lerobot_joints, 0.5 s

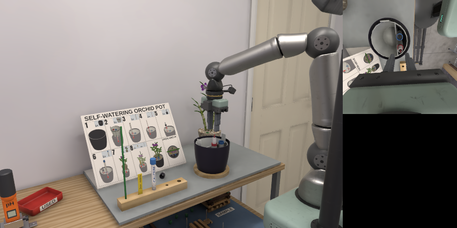R joints -17 3 14 110 0 67 -60, 386 206 227, 0 1 -100, -100 -1 0, 28. Torso joints 503. Base. Camera -411 906 562, 82 -51 -25, -54 -84 -2
{"j1.pos": -16.9, "j2.pos": 2.5, "j3.pos": 14.0, "j4.pos": 109.8, "j5.pos": -0.1, "j6.pos": 67.4, "j7.pos": -59.7, "grip.pos": 26, "t1.pos": 503.0, "forward.pos": 0.0, "left.pos": 0.0, "turn_left.pos": 0.0}

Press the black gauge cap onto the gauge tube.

{"j1.pos": -17.2, "j2.pos": 18.8, "j3.pos": 18.3, "j4.pos": 92.5, "j5.pos": 5.8, "j6.pos": 69.2, "j7.pos": -84.4, "grip.pos": 28, "t1.pos": 503.0, "forward.pos": 0.0, "left.pos": 0.0, "turn_left.pos": 0.0}
